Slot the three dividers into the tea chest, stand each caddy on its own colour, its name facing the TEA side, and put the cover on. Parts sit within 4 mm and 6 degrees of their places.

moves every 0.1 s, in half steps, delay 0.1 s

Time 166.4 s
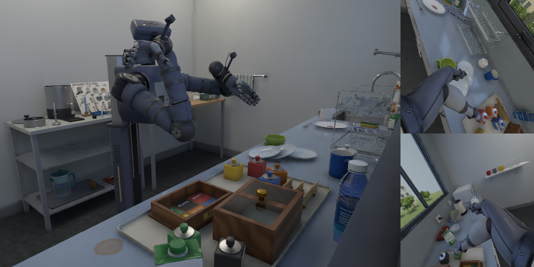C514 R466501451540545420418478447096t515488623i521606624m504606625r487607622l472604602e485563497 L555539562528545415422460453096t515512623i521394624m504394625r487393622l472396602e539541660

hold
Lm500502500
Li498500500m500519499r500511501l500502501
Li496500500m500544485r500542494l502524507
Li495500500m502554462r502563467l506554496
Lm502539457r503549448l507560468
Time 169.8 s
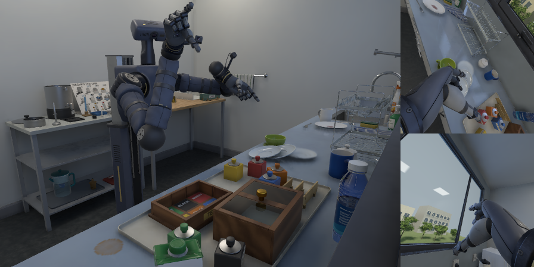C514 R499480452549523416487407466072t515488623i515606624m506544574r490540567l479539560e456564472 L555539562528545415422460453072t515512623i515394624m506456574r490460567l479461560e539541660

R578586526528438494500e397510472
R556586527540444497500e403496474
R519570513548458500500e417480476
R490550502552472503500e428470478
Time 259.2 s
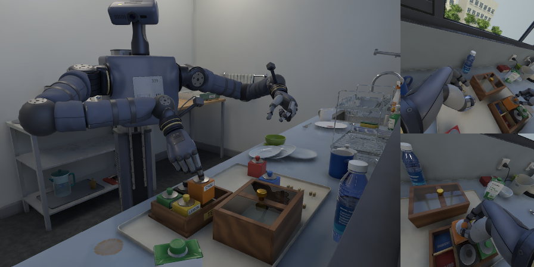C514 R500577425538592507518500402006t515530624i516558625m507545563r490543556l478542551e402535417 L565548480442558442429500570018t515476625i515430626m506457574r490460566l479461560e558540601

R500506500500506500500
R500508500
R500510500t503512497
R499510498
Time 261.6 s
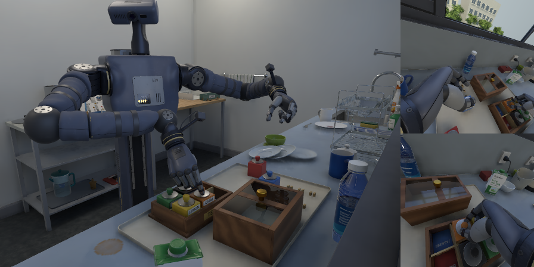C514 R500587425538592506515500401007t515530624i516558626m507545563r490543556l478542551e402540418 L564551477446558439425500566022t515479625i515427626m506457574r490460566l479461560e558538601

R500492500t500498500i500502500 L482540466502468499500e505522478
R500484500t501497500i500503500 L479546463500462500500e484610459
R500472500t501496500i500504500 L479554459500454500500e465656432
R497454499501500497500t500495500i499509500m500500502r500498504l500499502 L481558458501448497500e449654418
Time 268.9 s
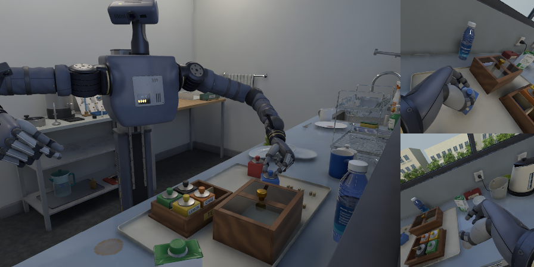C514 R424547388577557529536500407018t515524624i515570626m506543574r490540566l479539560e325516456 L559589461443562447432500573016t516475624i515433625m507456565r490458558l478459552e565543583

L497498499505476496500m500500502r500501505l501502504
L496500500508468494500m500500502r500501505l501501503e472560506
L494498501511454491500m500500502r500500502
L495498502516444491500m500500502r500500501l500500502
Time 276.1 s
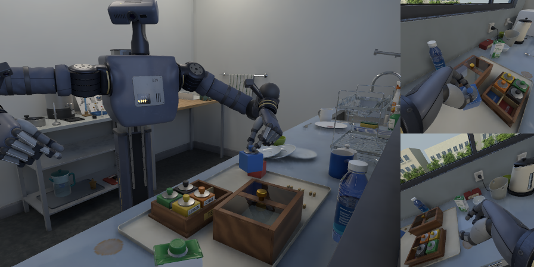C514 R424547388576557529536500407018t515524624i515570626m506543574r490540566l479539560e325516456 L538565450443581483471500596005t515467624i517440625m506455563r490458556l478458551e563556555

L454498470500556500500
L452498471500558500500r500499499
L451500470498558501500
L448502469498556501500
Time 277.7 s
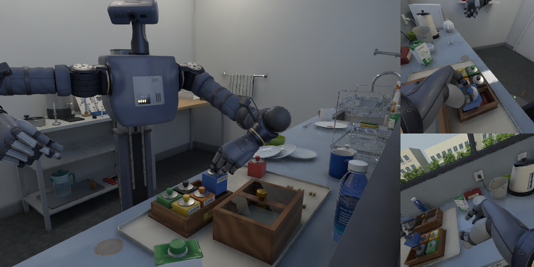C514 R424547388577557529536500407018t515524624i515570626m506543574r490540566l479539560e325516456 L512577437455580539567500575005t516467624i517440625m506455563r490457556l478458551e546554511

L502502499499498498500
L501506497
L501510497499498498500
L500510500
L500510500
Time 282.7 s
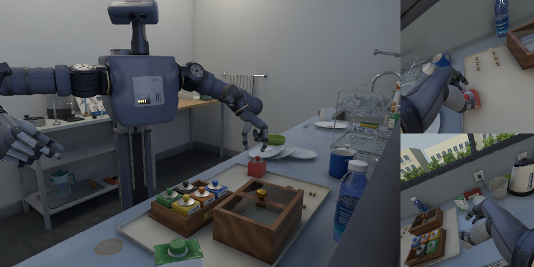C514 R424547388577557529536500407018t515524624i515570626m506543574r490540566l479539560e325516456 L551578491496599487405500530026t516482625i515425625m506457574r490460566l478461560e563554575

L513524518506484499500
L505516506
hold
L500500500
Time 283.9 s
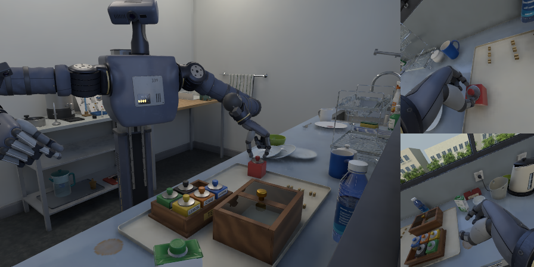C514 R424547388577557529536500407018t515524624i515570626m506543574r490540566l479539560e325516456 L555588496498600491401500514020t515477625i515429625m506457574r490460566l478461560e562555577

Lt500495499i500506499r500500499l500500499
L500500500t501489498i501511498m500500497r500500497l500500497
Lt500501500i500499500m500500501r500500501l500500501
Lt499500501i499499501l500500501
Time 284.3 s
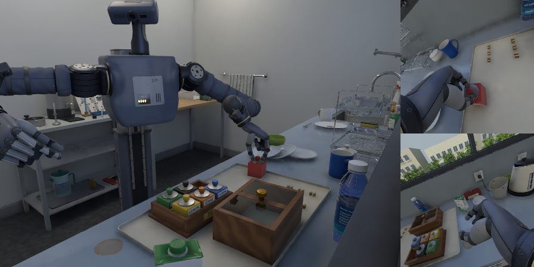C514 R424547388577557529536500407018t515524624i515570626m506543574r490540566l479539560e325516456 L555590496498600491401500514007t516469623i516438624m506457572r490460564l479461558e561556578

Lt499502501i499498501m500500502r500500502
Lt501493498i501508498m500500498r500500498l500500498
Lt501485496i502515496m500500497r500500497l501500497
Lt501484495i502515495m500500497r500500497l501499497
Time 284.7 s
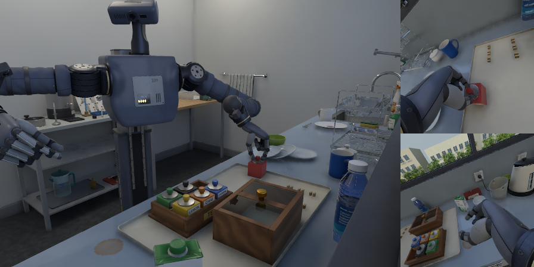C514 R424547388577557529536500407018t515524624i515570626m506543574r490540566l479539560e325516456 L555589496498600491401500514006t515468623i516438624m507457573r490460565l478461558e561556578

Lt501487496i502512496m500500497r500500497l501499497
L500498500i502512496m500500497r500500497
L500484500m500500497r500500497l500500498
L499466498502504499500i502513496m500500497r500500497l500500498
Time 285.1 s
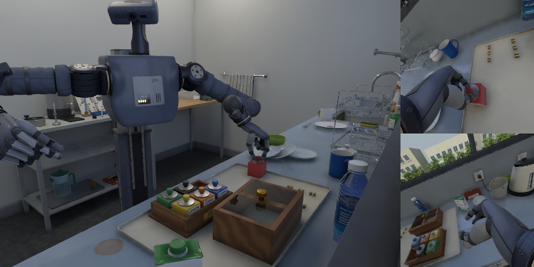C514 R424547388577557529536500407018t515524624i515570626m506543574r490540566l479539560e325516456 L555588496498600491401500514004t515467623i516439624m507457569r490460561l479460555e561555577

L498452496502516499500t502487496m500500497l500500498
L493448494500532500500m500500497r500499497l500499498
L485448487501546502500
L478452479501552502500m500499498l500499499
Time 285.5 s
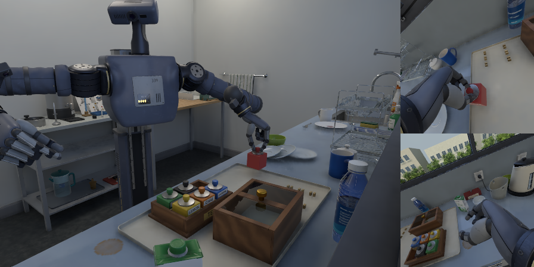C514 R424547388577557529536500407018t515524624i515570626m506543574r490540566l479539560e325516456 L554579495497600492405500531004t515467623i516440624m507457565r490459558l478459552e563552578

L471462474498556501500m500499498r500499499l500499499
L467470471498556501500
L466478469498556501500
L466484469498558501500m500499499r499499499
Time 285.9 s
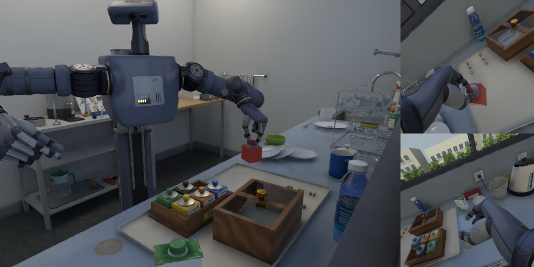C514 R424547388577557529536500407018t515524624i515570626m506543574r490540566l479539560e325516456 L547571489494600494426499567004t515467623i516440624m507456563r490458556l478458551e565546579

L466490469501558502500
L466492469501556502500
L466494469498556501500
L467496471498558501500
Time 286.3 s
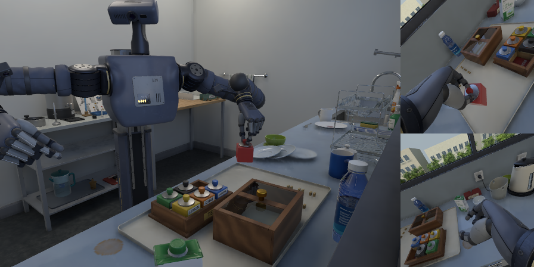C514 R424547388577557529536500407018t515524624i515570626m506543574r490540566l479539560e325516456 L540569482491600498461499592005t515467623i516440624m507455562r490458556l478458551e566546577

L468498473500558500500
L470498472500558500500
L469498470498558501500
L469500470498556501500
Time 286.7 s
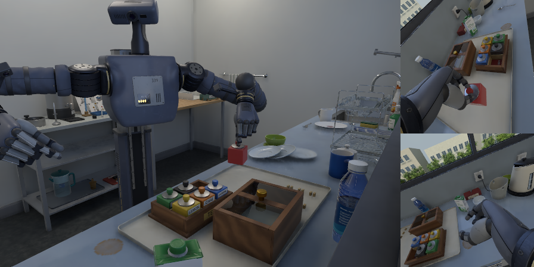C514 R424547388577557529536500407018t515524624i515570626m506543574r490540566l479539560e325516456 L533568476491600502505499600005t515467623i516440624m507455562r490458556l478458551e566548570

L468500473500556500500
L468500473501558502500
L467500471501558502500
L467500471500558500500
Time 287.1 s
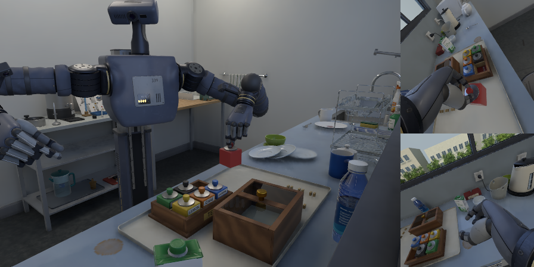C514 R424547388577557529536500407018t515524624i515570626m506543574r490540566l479539560e325516456 L525569470492599506546499589005t515467623i516440624m507455562r490458556l478458551e566552558

L467498471498558501500
L467498471498556501500
L464500470500556500500
L464500470500556500500
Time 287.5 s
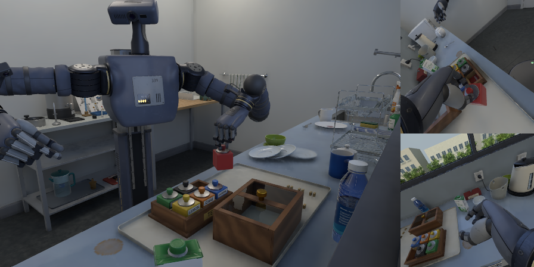C514 R424547388576557529536500407018t515524624i515570626m506543574r490540566l479539560e325516456 L518569464494600508580500561005t515467623i516440624m507455562r490458556l478458551e563554542

L464500468500556500500
L461500467498558501500
L458498466498558501500
L458500466500556500500
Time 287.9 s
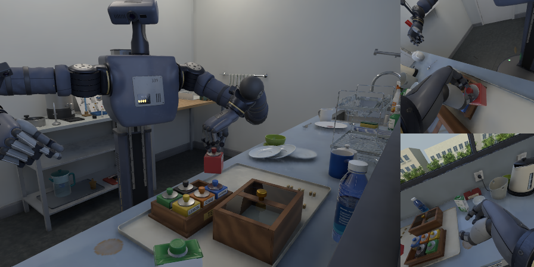C514 R424547388576557529536500407018t515524624i515570626m506543574r490540566l479539560e325516456 L510569456498600509598500521005t515467623i516440624m507455562r490458556l478458551e557553524

L457502464500554500500e465462424
L457508463500550500500e469452433
L468518473499538498500e476462452
L480530485498526501500e480486472
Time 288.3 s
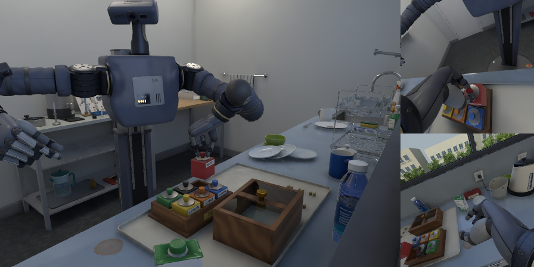C514 R424547388577557529536500407018t515524624i515570626m506543574r490540566l479539560e325516456 L501570449502599510598500482005t515467623i516440624m507455562r490458556l478458551e549545508

L492532493498512501500
L499530498
L501518502
L501504502500500500500
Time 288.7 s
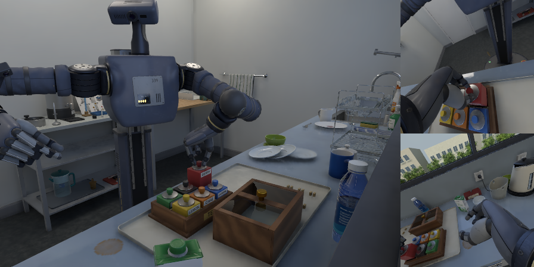C514 R424547388577557529536500407018t515524624i515570626m506543574r490540566l479539560e325516456 L499577447503600509596500474005t515467623i516440624m507455562r490458556l478458551e546545504

hold
hold
L500500500
L500502500498498501500
L499502498
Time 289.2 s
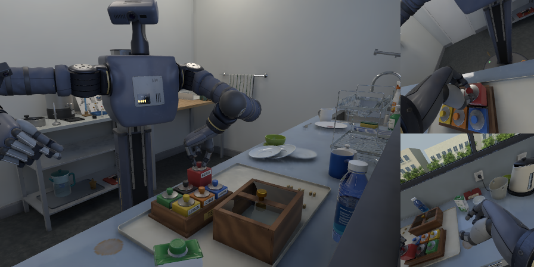C514 R424547388577557529536500407018t515524624i515570626m506543574r490540566l479539560e325516456 L499577447503600509596500474005t515467623i516440624m507455562r490458556l478458551e546545505

L499504498498498501500
L500508500
L501510502
L500510500
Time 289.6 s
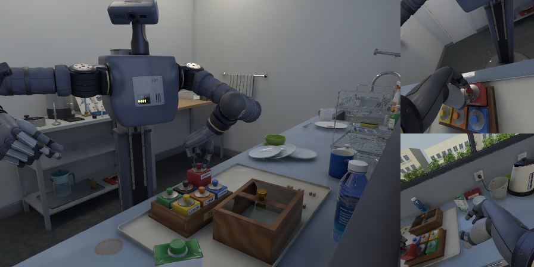C514 R424547388577557529536500407018t515524624i515570626m506543574r490540566l479539560e325516456 L499579447502600508597500475005t515467623i516440624m507455562r490458556l478458551e546546505

L500510500
L500510500
L500510500
L500510500
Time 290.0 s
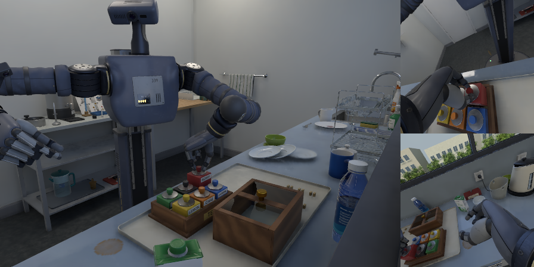C514 R424547388577557529536500407018t515524624i515570626m506543574r490540566l479539560e325516456 L499581447502600508597500475005t515467623i516440624m507455562r490458556l478458551e546547505

L501508502
L501508502
L500510500
L500510500
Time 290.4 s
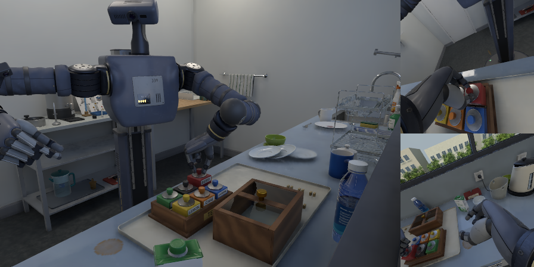C514 R424547388577557529536500407018t515524624i515570626m506543574r490540566l479539560e325516456 L499583447502600508597500475005t515467623i516440624m507455562r490458556l478458551e545548506

L500510500
L500510500
L500508500
L500508500
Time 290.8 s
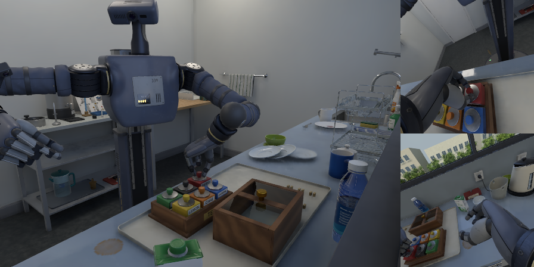C514 R424547388577557529536500407018t515524624i515570626m506543574r490540566l479539560e325516456 L499585447502600508597500475005t515467623i516440624m507455562r490458556l478458551e545550506

L500510500
L500510500
hold
hold
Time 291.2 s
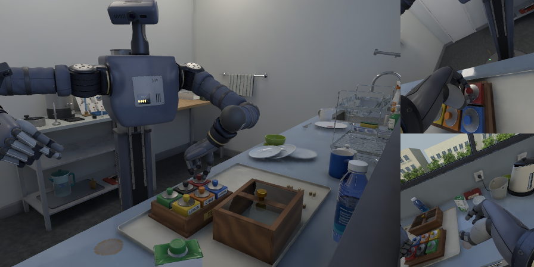C514 R424547388577557529536500407018t515524624i515570626m506543574r490540566l479539560e325516456 L499587447502600508597500475005t515467623i516440624m507455562r490458556l478458551e545550506

hold
R522502505t500496500i500504499 Lt502493498i501507498
R551504510 L500498500t500501500i500501500
R583510513499502503500i500504500 L500494500t500501500i500499500
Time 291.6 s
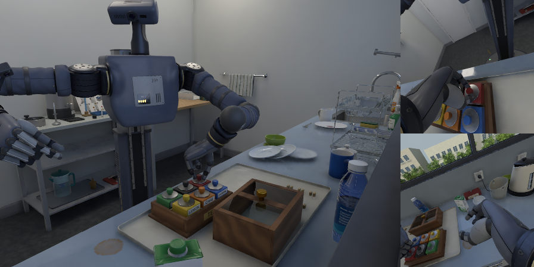C514 R425547388577557529536500407019t515523624i515571626m506543574r490540566l479539560e325516455 L499587447502600508597500475005t516467623i516439624m507455562r490458556l478458551e545550506

R607514517499504503500 L500490500t500502500i500497500
R617514521499506503500t500499500 L500478500502496499500t500503500i500496500
R620514522499506503500 L502464499504492498500t500503500i500496500
R622514522497506503500 L503448501506480499500t500504500i500497500m500501504r500502502l500501501
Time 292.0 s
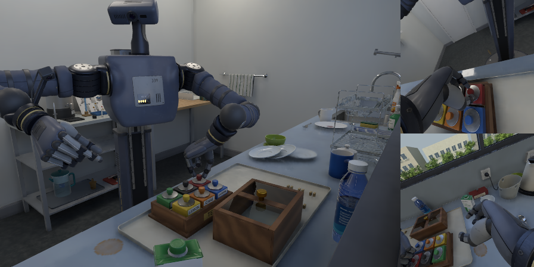C514 R447550392576559528534500406024t515520624i515575626m506544574r490540566l479539560e333520444 L499585447502600509597500476010t516470623i516436625m507455562r490458556l478458551e545549506

R625518520498506505500 L505436502511466500500t499504501i499497501m500501506r500502506l501502505
R628518521498508505500e600532430 L512430503515456500500i499497501m500500506l500501503e525470513
R626518522497508503500e608534438 L520428504518448501500m499500506l501502503e531468519
R626518522497508503500e617538447 L526432510519444502500t500501500i500499500m499500502r500500502l501502503e535474528
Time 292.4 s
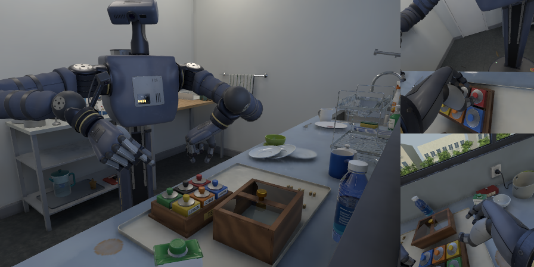C514 R474554397575562524530500405025t515519624i515575626m506544574r490540566l479539560e352527428 L500572447500599517600500499016t515475624i515432626m507456568r490460561l478460555e549544507

R625522520500508504500e623538457 L531438515520444504500m500500502r500500502
R626524522500506504500e628534468 L538446516518444505500m500500502r500500502
R624526523497506503500e630532481 L543452518517444508500r500500502l500500502
R624528523497506503500e631530493 L547460522516444510500m500500502r500500502
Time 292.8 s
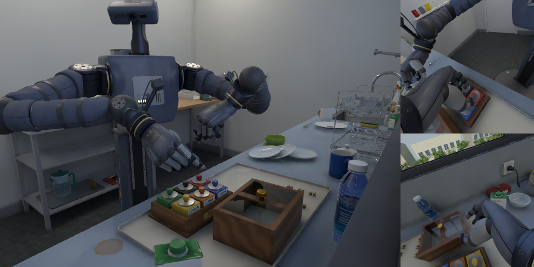C514 R502559401574564520526501403025t515519624i515575626m506544574r490540566l479539560e380535418 L507558450488595528591500540018t515476624i515431626m506456571r490460564l479462558e556539514

R622532522500506504500e630526505 L551468525517444512500m500500502r500500502
R612538519499506503500e619524514 L554476526515442513500l500499501
R598542517499504503500e601520520 L556480527513442514500
R564542510 L557486529512444517500
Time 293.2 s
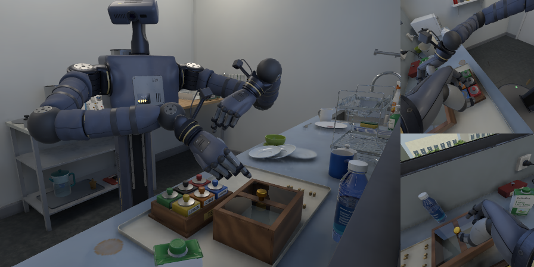C514 R529566406573566517522500402025t515519624i515575626m506544574r490540566l479539560e407541419 L517550455467590529566500575017t515476624i515430626m506456574r490460566l478462559e565538529

R530536504498502501500 L557490529510444517500
R506522499 L555496530507442516500
L556498532506442517500
R498500501 L558500535502444519500
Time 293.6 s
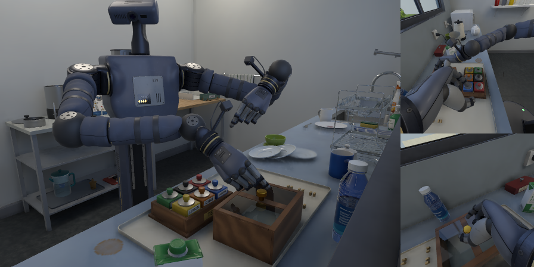C514 R538574408573567515521500402025t515519624i515575626m506544574r490540566l479539560e417545422 L529548461446583516527500596017t515476624i515430626m506456574r490460566l478461560e570538550

L560502534500444520500
R500500500 L560502534500444520500
L560502536498444519500
L561502538495444518500
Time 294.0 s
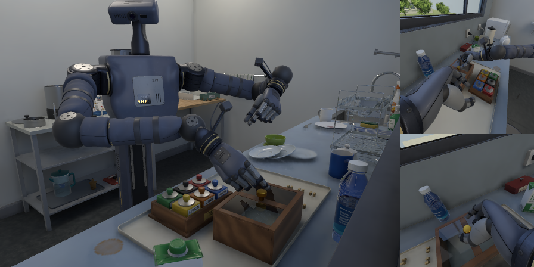C514 R538574408573567515521500402025t515519624i515575626m506544574r490540566l479539560e417545422 L542547468433573489484500599017t515476624i515430626m506456574r490460566l478461560e569536574

L562502540492446517500
L564500539491448515500
L564500539491452513500
L554502532493462510500
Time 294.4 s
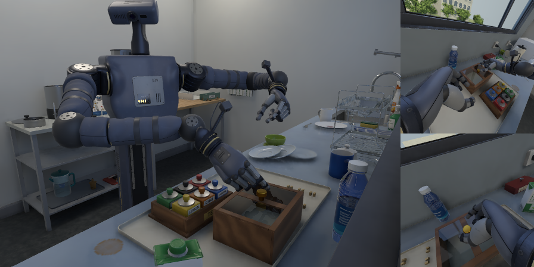C514 R538574408573567515521500402025t515519624i515575626m506544574r490540566l479539560e417545422 L555547475435563458446500584017t515476624i515430626m506456574r490460566l478461560e564523596

L541502523494474507500
L523500512497486503500
hold
hold
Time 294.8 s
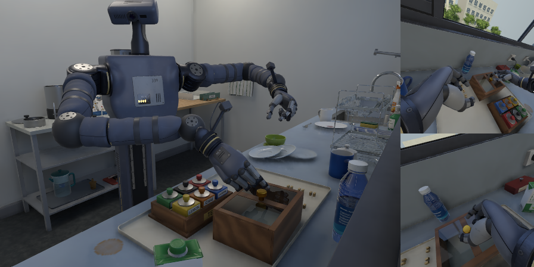C514 R538574408573567515521500402025t515519624i515575626m506544574r490540566l479539560e417545422 L565547480442558442429500570017t515476624i515430626m506456574r490460566l478461560e560513604

hold
R498514501
R498530501
R497536499
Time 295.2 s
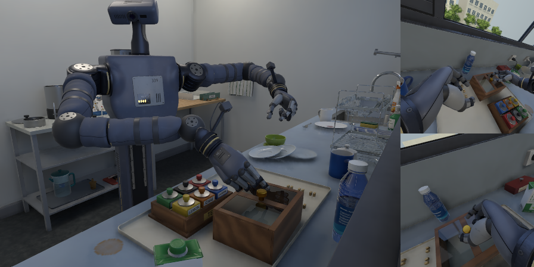C514 R538575408573567515521500402025t515519624i515575626m506544574r490540566l479539560e417545422 L565547480442558442429500570017t515476624i515430626m506456574r490460566l478461560e560513604

R499532498
R500518500
hold
hold
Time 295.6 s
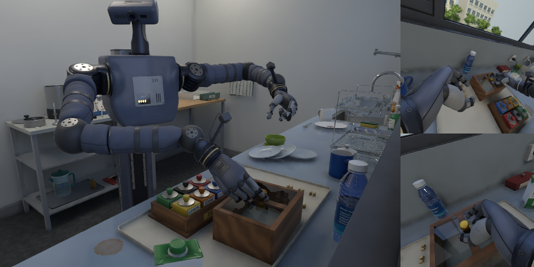C514 R538581407573567515521500402025t515519624i515575626m506544574r490540566l479539560e417549424 L565547480442558442429500570017t515476624i515430626m506456574r490460566l478461560e560513604

hold
Rt500505500i500494500
hold
Rt500505500i500494500
Rt500504500i500494500
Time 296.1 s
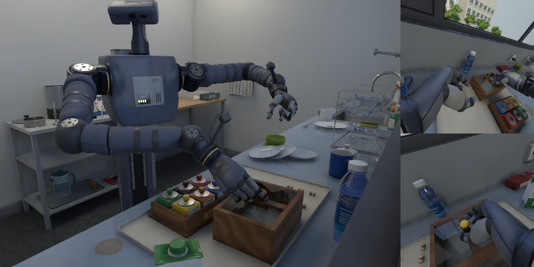C514 R538581408573567515521500402018t515524624i515570626m506543574r490540566l479539560e417549424 L565547480442558442429500570017t515476624i515430626m506456574r490460566l478461560e560513604

Rt500504500i500494500
Rt500504500i500494500
Rt500504500i500498500
Rt500503499i500495498
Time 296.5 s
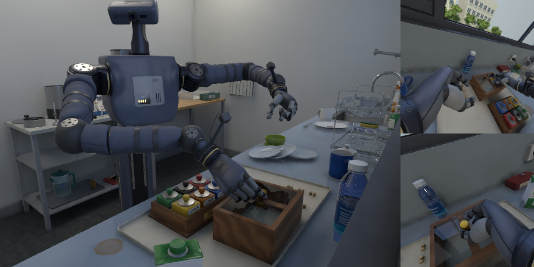C514 R538581408573567515521500402012t515527625i515565626m506544574r490540566l479539560e417549424 L565547480442558442429500570017t515476624i515430626m506456574r490460566l478461560e560513604

Rt501511497i502487496m500500498r500500498l500501498
Rt501518494i503480493m500500497r500500497l500500497
R500490500t502521493i504478492m500500497r500500497l501500497
R500474500t502521493m500500497r500500497l501500497e501480493
R496448502500502500500m500500497r500500497e499468487
R492424506m500500497r500500497l500500498e493464485
